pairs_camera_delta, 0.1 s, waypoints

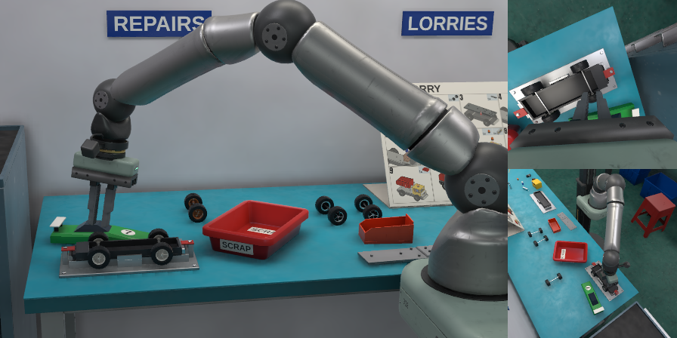R -286 92 1471, -16 97 18, -98 -18 9, 14. Base. Camera 562, 2 -96 -26

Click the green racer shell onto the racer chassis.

position x=-2 y=-6 z=+20 rotation rx=-6.6 ry=+16.0 rz=+9.2 grip=+40 | base forward=+0 left=+0 turn_left=+0.0
